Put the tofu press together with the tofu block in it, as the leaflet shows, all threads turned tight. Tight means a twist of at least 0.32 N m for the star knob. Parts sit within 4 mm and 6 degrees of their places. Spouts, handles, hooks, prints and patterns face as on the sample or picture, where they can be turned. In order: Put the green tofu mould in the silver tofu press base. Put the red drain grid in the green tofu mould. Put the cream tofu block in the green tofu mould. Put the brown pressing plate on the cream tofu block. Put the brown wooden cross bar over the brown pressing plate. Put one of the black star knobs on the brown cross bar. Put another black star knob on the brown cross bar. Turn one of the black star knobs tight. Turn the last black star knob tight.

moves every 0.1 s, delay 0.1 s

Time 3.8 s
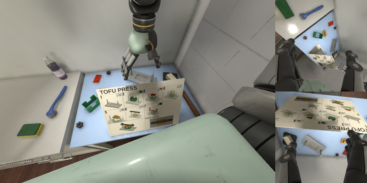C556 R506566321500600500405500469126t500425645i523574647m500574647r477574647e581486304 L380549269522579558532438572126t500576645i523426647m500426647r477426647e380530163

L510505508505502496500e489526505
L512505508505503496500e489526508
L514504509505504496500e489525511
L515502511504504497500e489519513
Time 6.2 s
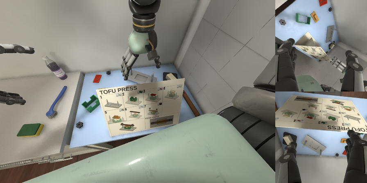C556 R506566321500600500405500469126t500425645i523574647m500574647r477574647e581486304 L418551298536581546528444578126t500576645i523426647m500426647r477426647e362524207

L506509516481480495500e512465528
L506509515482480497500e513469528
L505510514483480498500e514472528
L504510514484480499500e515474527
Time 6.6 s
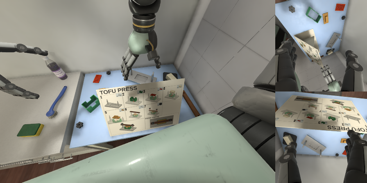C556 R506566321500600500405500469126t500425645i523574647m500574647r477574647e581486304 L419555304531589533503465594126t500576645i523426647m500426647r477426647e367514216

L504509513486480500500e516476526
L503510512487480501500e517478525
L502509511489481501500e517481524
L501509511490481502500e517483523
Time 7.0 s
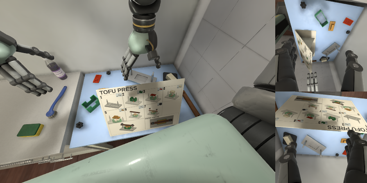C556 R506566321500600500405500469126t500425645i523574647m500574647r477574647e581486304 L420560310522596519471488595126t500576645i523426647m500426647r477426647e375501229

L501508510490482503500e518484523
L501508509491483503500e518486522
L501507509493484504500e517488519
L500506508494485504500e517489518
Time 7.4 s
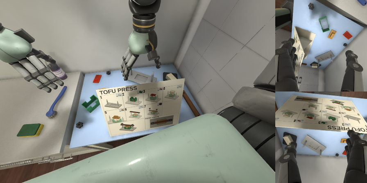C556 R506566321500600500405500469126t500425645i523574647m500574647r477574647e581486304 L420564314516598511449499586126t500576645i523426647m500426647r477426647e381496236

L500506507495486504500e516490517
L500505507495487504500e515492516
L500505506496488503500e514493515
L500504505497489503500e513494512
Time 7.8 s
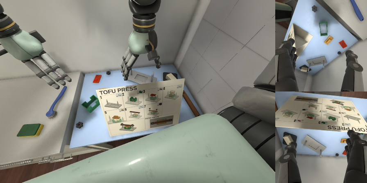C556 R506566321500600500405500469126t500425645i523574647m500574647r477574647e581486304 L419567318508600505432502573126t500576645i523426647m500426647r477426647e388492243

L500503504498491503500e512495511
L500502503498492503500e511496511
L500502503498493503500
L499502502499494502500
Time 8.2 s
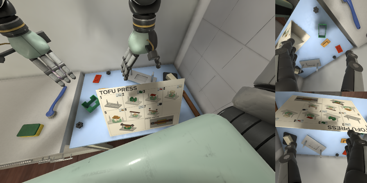C556 R506566320500600500405500469126t500425645i523574647m500574647r477574647e581486304 L419568320503600502422502562126t500576645i523426647m500426647r477426647e393489247

L499501502499495502500
L500501501499496501500e507497505
L501500500499498501500
L501499499
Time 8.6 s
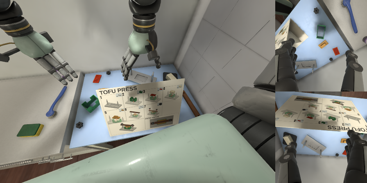C556 R506566320500600500405500469126t500425645i523574647m500574647r477574647e581486304 L419569321501600499417501556126t500576645i523426647m500426647r477426647e396488249

hold
hold
hold
hold
hold
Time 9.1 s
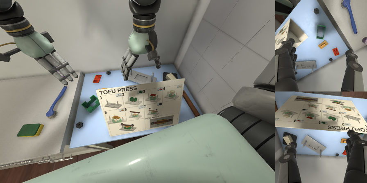C556 R506566320500600500405500469126t500425645i523574647m500574647r477574647e581486304 L419569321500600499417500556126t500576645i523426647m500426647r477426647e396488249

L501499498
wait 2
L500499498
hold
Li500499500r500499500
Li500492496r500492496
Li500483492r500483492
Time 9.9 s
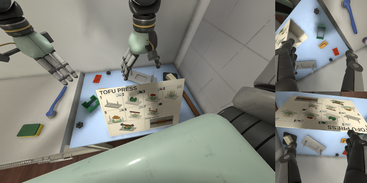C556 R506566320500600500405500469126t500425645i523574647m500574647r477574647e581486304 L419569321500600499417500556126t500576645i523426647m500426647r477426647e396488249

Li500481489r500481489
hold
Li500491493r500491493
hold
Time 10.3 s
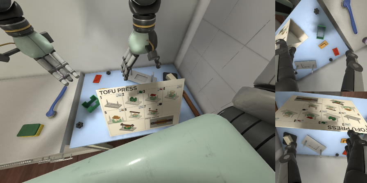C556 R506566320500600500405500469126t500425645i523574647m500574647r477574647e581486304 L419569321500600499417500556126t500576645i523409638m500426647r477409638e396488249

hold
Li500494495r500494495
R499499502500496500500 L501504499t500497500i500492493m500503500r500492493
R497499509500489500500 L501513499t500493500m500507500
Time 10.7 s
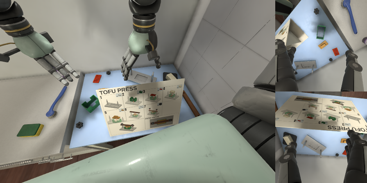C556 R506566321500600500406500467126t500425645i523574647m500574647r477574647e580486304 L419570321500600499417500556126t500575645i523404635m500427647r477404635e395488249

R494498517500480500500 L501525500t500490500m500510500
R491498526500470500500 L501537500501501500500t500489500m500510500
R489498532500464500500e478495500 L502545500501502500500t500490500m500510500
R488499534500460500500e475494499 L502550500t500492500m500511500
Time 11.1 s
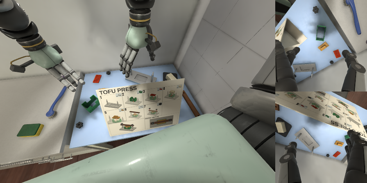C556 R503566330500600499422500437126t500425645i523574647m500574647r477574647e576485305 L419582321500600500417500557110t500565645i523401632m500437647r477401632e392493252

R488500533501460501500e474495501 L502551500500501500500t500494500m500511500e486529520
R490502531501463501500 L503552500501502500500t500494500m500510500e486532521
R493505525501469500500e481505510 L503552501501502500500t500494499m500504500e487535521
R496508514501477500500e489509513 L503551501501502500500t500493499m500504500e489537520
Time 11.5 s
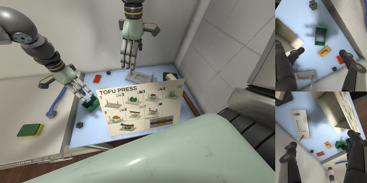C556 R498567345500600500472500404126t500425645i523574647m500574647r477574647e565484306 L420608322499600500419500559089t500556646i523401632m500450647r477401632e386508262

R498508506500485500500 L503550500t500497500m500504500
L503545500501501500500t500491501i500499499m500522498r500499499
L502535500501501500500t500501500i500497497m500501500r500497497e496528513
R501499498501500501500 L501526499t500498500e495526509
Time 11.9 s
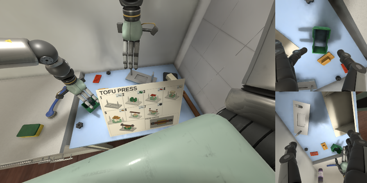C556 R497569347501600499485500401126t500425645i523574647m500574647r477574647e563485307 L421626322499600500420499560073t500551646i523401633m500461646r477401633e383518267

L501515499t500497499m500492500
R501499499500500500500 L501506499t500498499m500495500
hold
Lm500498500
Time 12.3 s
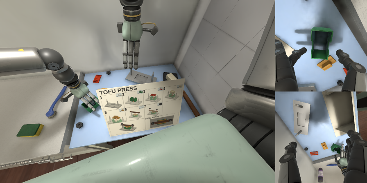C556 R497569347500600500485500401126t500425645i523574647m500574647r477574647e564485308 L421631322499600501420499560079t500550645i523402633m500453647r477402633e382525269

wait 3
R501499498
hold
R502499498
hold
hold
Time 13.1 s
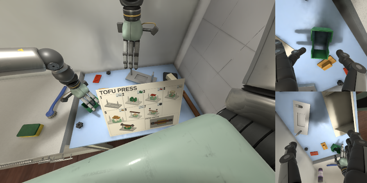C556 R497569347500600500485500401126t500425645i523574647m500574647r477574647e564485308 L421631323499600501420499560080t500550645i523402633m500452647r477402633e382525269

L501507499500501500500
L501515498
L501520498499501500500
L501521498
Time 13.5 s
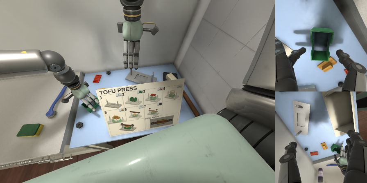C556 R497569347500600500485500401126t500425645i523574647m500574647r477574647e564485308 L421635322499600501421499561080t500550645i523402633m500452647r477402633e382527270

L501519498
L501517499
L501514499
L500510499
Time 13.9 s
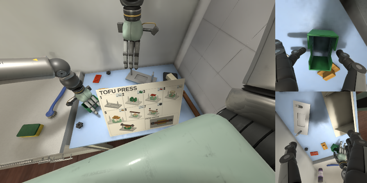C556 R497569347500600500485500401126t500425645i523574647m500574647r477574647e564485307 L421644322499600500421500562080t500550645i523402633m500452647r477402633e382533273

L500505499
hold
L501499499
hold
Lt500498500i500496496m500502500r500496496
Lt500495500m500505500
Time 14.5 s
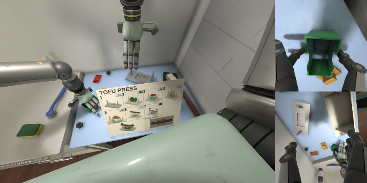C556 R497569347500600500485500401126t500425645i523574647m500574647r477574647e564485308 L421646322499600500421500562079t500550645i523402633m500452647r477402633e382534274

hold
Lm500505500
Lm500505500
Lt500498500m500505500
Lt500497500m500505500
Lt500495500m500505500
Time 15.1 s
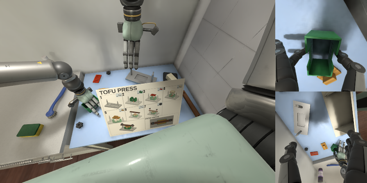C556 R497569347500600500485500401126t500425645i523574647m500574647r477574647e564485308 L421646322499600500421500562063t500543645i523402633m500462647r477402633e382534273

Lt500495500m500505500
Lt500495500m500505500
Lt500495500m500500499
Lt500495500m500499500
Lt500497500i500496497m500506499r500496497
Lt500494499i500499499m500515498r500499499
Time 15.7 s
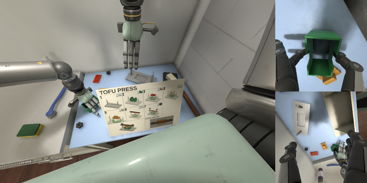C556 R497569347500600500485500401126t500425645i523574647m500574647r477574647e564485307 L421646322499600500421500562058t500538645i523402633m500463647r477402633e382534273

Lt500491499i500503502m500521496r500503502
L501498500i500507505m500519496r500507505
L500489500500499500500t500488498i500506505m500518496r500506505
L499477501500497500500i500507505r500507505
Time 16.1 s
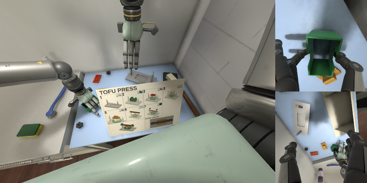C556 R497569347500600500485500401126t500425645i523574647m500574647r477574647e564485307 L421645322499600500421500561055t500539645i523406636m500467646r477406636e382533273

L496465506500495499500i500507504r500507504e501481494
L493458514500493499500i500506504r500506504e503479495
L489459522500492500500i500507504r500507504e507481499
L488467524500492500500i500507504r500507504e510486504
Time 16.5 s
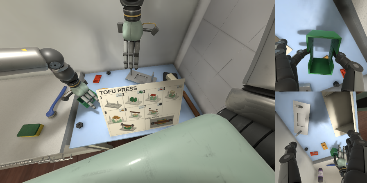C556 R497569347500600500485500401126t500425645i523574647m500574647r477574647e564485308 L418631327501600500416500555055t500539645i523412640m500466646r477412640e382527271

L490476521500494500500
L492484516500496500500
L497493507i500503501r500503501
hold
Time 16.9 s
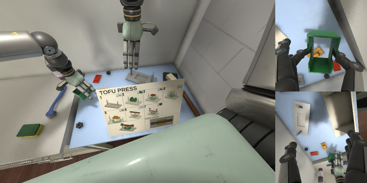C556 R497569347500600500485500401126t500425645i523574647m500574647r477574647e564485307 L414622335501600500412501548055t500539645i523419644m500466646r477419644e386522272

Li500503501r500503501
L500499499
B500500499
B500501491
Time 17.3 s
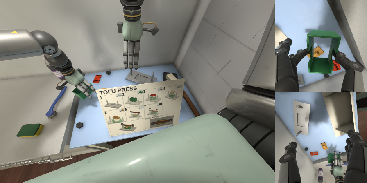C556 R497569347500600500485500401126t500425645i523574647m500574647r477574647e564485308 L414622335501600500412501548055t500539645i523421645m500466646r477421645e386522272

B501503477
B503506461
B504507448
B504508438
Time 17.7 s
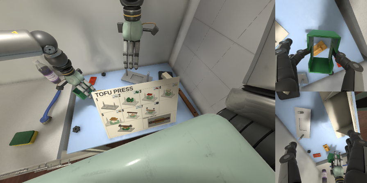C556 R497569347500600500485500401126t500425645i523574647m500574647r477574647e564485308 L414622335501600500412501548055t500539645i523421645m500466646r477421645e386522272

B504509432
B504510430
B504509433
B504508440
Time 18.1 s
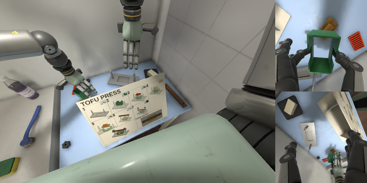C556 R497569347500600500485500401126t500425645i523574647m500574647r477574647e562485309 L414622335501600500412501548055t500539645i523421645m500466646r477421645e385522269

B503506452
B502505466
B501502482
hold
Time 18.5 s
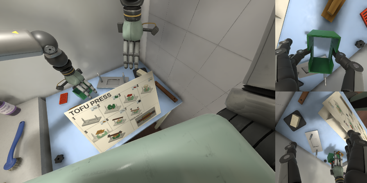C556 R497569347500600500485500401126t500425645i523574647m500574647r477574647e564485308 L414622335500600500412501548055t500539645i523421645m500466646r477421645e385522271

hold
hold
hold
L502499500500499500500
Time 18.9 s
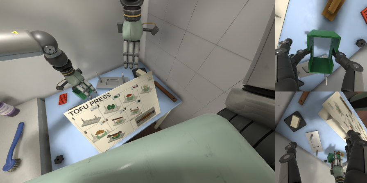C556 R497569347500600500485500401126t500425645i523574647m500574647r477574647e564485308 L414622335501600500412501548055t500539645i523421645m500466646r477421645e386522272

L508500501500493500500
L515501502500486500500
L523502504500478500500
L529502507500471500500
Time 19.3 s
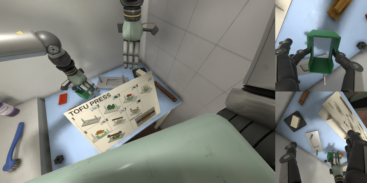C556 R497569347500600500485500401126t500425645i523574647m500574647r477574647e564485308 L418623336501600500406501534055t500539645i523421645m500466646r477421645e387523273

L533503510500466500500
L534504513500464500500
L535505516500463500500e525510523
L534505518500462500500
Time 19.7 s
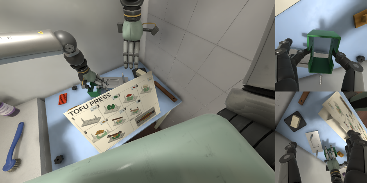C556 R497569347500600500485500401126t500425645i523574647m500574647r477574647e564485307 L432625342501600500401501484055t500539645i523421645m500466646r477421645e393528281

L530505521500463499500e530508522
L526505525500462499500e533506521
L520504531500462499500
L514505534500462499500
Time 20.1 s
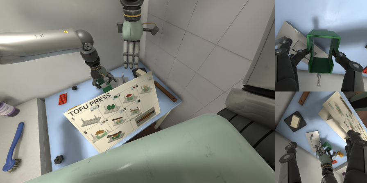C556 R497569347500600500485500401126t500425645i523574647m500574647r477574647e564485307 L444627352501600501425501434055t500539645i523421645m500466646r477421645e405531290

L509506535500463499500e538517519
L506506534500464500500e543513517
L504507531501467500500e543517515
L503509525501472500500
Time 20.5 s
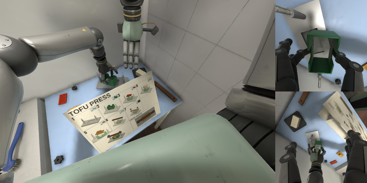C556 R497569347500600500485500401126t500425645i523574647m500574647r477574647e564485307 L448631369501600501476501403055t500539645i523421645m500466646r477421645e426539299

L502510514501479500500
L500508506501486500500
L499504501501493500500
L499501499
